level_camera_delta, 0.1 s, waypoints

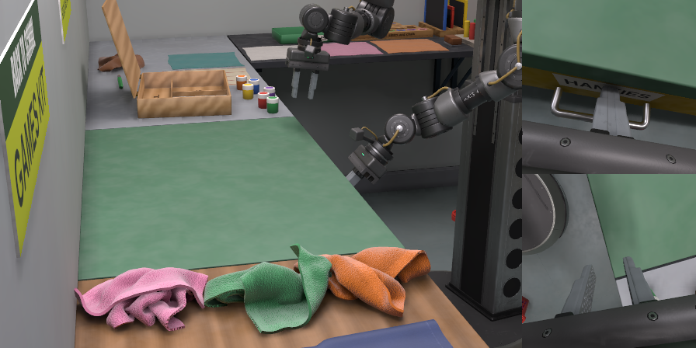R 108 555 2165, -14 99 -3, -97 -14 -17, 36. L 176 702 1785, -69 71 -12, -17 0 99, 0. Base. Camera 1437, 0 34 94, 100 1 0

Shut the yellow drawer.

R499501500500500501500 L500499499500500501500 B500500500
